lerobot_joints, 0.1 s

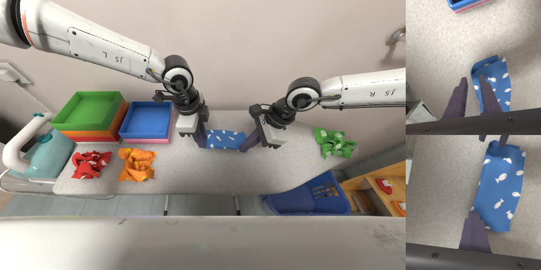R joints 111 48 -128 117 -78 50 149, 394 -154 897, 0 28 -96, 100 1 0, 0. L joints 115 15 -124 105 -66 49 -26, 406 1 930, -1 -21 -98, 98 -17 3, 25. Torso joints 385. Base. Head 0 55. Camera 142 0 1343, 57 0 -82, 0 -100 0
{"right_j1.pos": 110.7, "right_j2.pos": 47.9, "right_j3.pos": -128.0, "right_j4.pos": 117.5, "right_j5.pos": -78.4, "right_j6.pos": 49.9, "right_j7.pos": 149.0, "right_grip.pos": 0, "left_j1.pos": 114.9, "left_j2.pos": 15.4, "left_j3.pos": -123.5, "left_j4.pos": 104.7, "left_j5.pos": -66.5, "left_j6.pos": 48.5, "left_j7.pos": -25.8, "left_grip.pos": 20, "t1.pos": 384.5, "forward.pos": 0.0, "left.pos": 0.0, "turn_left.pos": 0.0, "pan.pos": 0.0, "tilt.pos": 54.9}

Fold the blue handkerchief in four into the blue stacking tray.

{"right_j1.pos": 110.5, "right_j2.pos": 47.8, "right_j3.pos": -128.0, "right_j4.pos": 117.3, "right_j5.pos": -78.4, "right_j6.pos": 49.7, "right_j7.pos": 148.9, "right_grip.pos": 0, "left_j1.pos": 114.3, "left_j2.pos": 17.4, "left_j3.pos": -121.6, "left_j4.pos": 103.9, "left_j5.pos": -66.4, "left_j6.pos": 51.4, "left_j7.pos": -35.5, "left_grip.pos": 26, "t1.pos": 384.4, "forward.pos": 0.2, "left.pos": 0.0, "turn_left.pos": 0.0, "pan.pos": 0.0, "tilt.pos": 54.9}
